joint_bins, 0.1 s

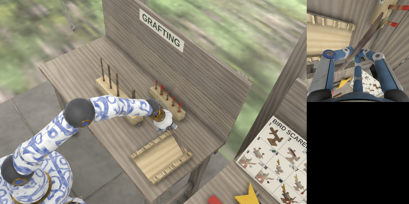R joints 15 43 12 85 -12 24 11, 710 -72 915, 48 -2 -88, 86 -17 48, 8, tips 0 -21 146, 6 4 145, -6 4 145. Torso joints 519. Base. Camera 149 -638 2067, 39 49 -78, 82 -58 4

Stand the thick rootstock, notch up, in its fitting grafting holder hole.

132 121 132 143 135 114 134 0 128 128 128 128 128 128 128 128 128 128 128 128 128
